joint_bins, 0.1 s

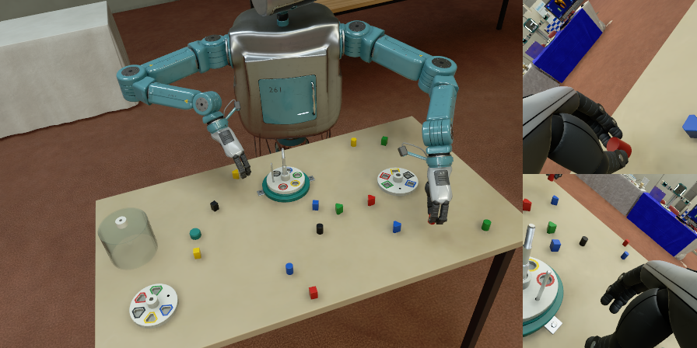R joints 101 59 -95 128 63 -56 56, 474 -157 119, -6 12 -99, 91 40 0, 42, tips 16 18 124, 24 75 125, 7 75 125. L joints 87 50 -79 72 65 -53 28, 673 367 71, 0 0 -100, -100 -2 0, 13, tips 16 -33 124, 23 -61 125, 6 -61 125. Torso joints 235. Base. Camera 1497 9 941, -77 -8 -64, -2 99 -10

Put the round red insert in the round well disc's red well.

128 135 128 126 125 125 123 111 128 128 128 128 128 128 128 128 128 126 130 129 143 127 127 127 0 128 128 128 128 128 128 128 128 128 128 128 128 128
